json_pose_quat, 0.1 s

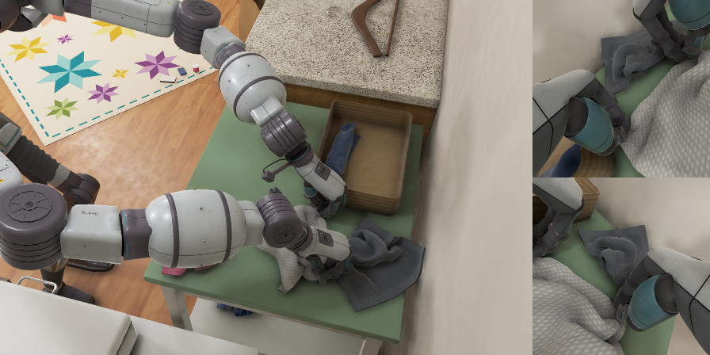R 981 -215 22, -3 0 -100, 96 26 -3, 0, tips 20 56 150, 28 67 153, 7 64 152. L 949 -45 23, -2 10 -99, -99 14 3, 0, tips 21 -55 150, 30 -66 154, 6 -63 152. Camera 1004 -855 1079, -16 63 -76, 97 23 -1
{"right": {"position": [0.981, -0.215, 0.022], "rotation": [0.011, -0.607, -0.794, 0.011], "gripper": 0.000, "thumb": [0.020, 0.056, 0.150], "index": [0.028, 0.067, 0.153], "middle": [0.007, 0.064, 0.152]}, "left": {"position": [0.949, -0.045, 0.023], "rotation": [0.026, -0.653, 0.756, 0.045], "gripper": 0.000, "thumb": [0.021, -0.055, 0.150], "index": [0.030, -0.066, 0.154], "middle": [0.006, -0.063, 0.152]}}

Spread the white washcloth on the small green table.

{"right": {"position": [0.979, -0.216, 0.031], "rotation": [0.012, -0.607, -0.794, 0.011], "thumb": [0.024, 0.075, 0.142], "index": [0.029, 0.051, 0.147], "middle": [0.007, 0.061, 0.150]}, "left": {"position": [0.947, -0.047, 0.032], "rotation": [0.027, -0.653, 0.756, 0.047], "thumb": [0.025, -0.074, 0.142], "index": [0.029, -0.050, 0.147], "middle": [0.006, -0.060, 0.150]}}
